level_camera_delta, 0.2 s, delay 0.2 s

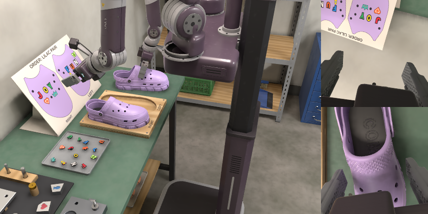R -103 814 1451, -31 95 1, 3 0 100, 94. L -285 545 961, -65 55 53, -51 21 -84, 94. Base. Camera 903, -1 58 81, 100 1 0

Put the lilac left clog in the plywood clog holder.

R497531500500500501500 L501500500500500500500 B500500500
